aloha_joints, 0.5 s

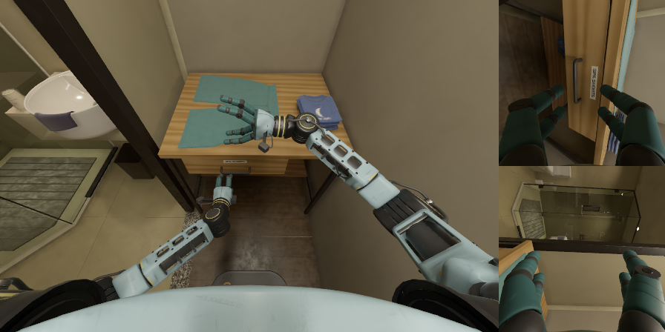R joints 42 27 -49 88 -52 43 100, 520 65 432, 11 99 1, -6 0 100, 112, tips 19 -66 131, 19 66 131, -19 66 131, -19 -66 131. L joints 0 21 -48 99 137 50 74, 483 94 138, 87 -1 -50, 50 0 87, 49, tips 19 33 131, 19 -32 131, -19 -33 131, -19 33 131. Torso joints 734. Base. Head 0 55. Camera 125 0 780, 57 0 -82, 0 -100 0
[-0.007, 0.367, -0.840, 1.721, 2.389, 0.873, 1.288, 0.44, 0.019, 0.033, 0.131, 0.019, -0.032, 0.131, -0.019, -0.033, 0.131, -0.019, 0.033, 0.131, 0.730, 0.464, -0.854, 1.530, -0.915, 0.748, 1.740, 1.00, 0.019, -0.066, 0.131, 0.019, 0.066, 0.131, -0.019, 0.066, 0.131, -0.019, -0.066, 0.131, 0.734, 0.000, 0.000, 0.000, 0.000, 0.960]

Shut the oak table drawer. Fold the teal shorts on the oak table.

[-0.006, 0.366, -0.840, 1.719, 2.388, 0.872, 1.289, 0.44, 0.019, 0.033, 0.131, 0.019, -0.033, 0.131, -0.019, -0.033, 0.131, -0.019, 0.034, 0.131, 0.386, 0.417, -0.718, 1.728, -0.122, -0.297, 1.771, 1.00, 0.019, -0.066, 0.131, 0.019, 0.066, 0.131, -0.019, 0.066, 0.131, -0.019, -0.066, 0.131, 0.734, 0.000, 0.000, 0.000, 0.001, 0.960]
